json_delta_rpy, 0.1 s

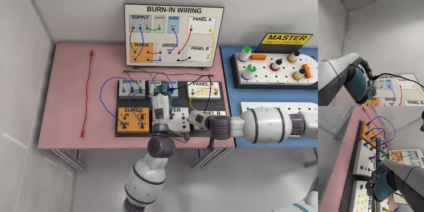R 551 -200 91, 19 -45 -87, 74 65 -18, 0, tips 21 46 152, 33 62 154, 9 70 154. L 660 -32 305, 80 -44 -41, -54 -22 -81, 0, tips 27 -44 133, 31 -69 135, 9 -56 79. Base. Camera 216 198 1201, 38 -18 -91, -28 -96 7

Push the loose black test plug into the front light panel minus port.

{"right": {"position": {"x": -0.7, "y": 0.1, "z": -4.6}, "rotation": {"roll": 0.0, "pitch": 0.2, "yaw": 0.0}}, "left": {"position": {"x": 0.6, "y": 0.8, "z": 0.1}}}
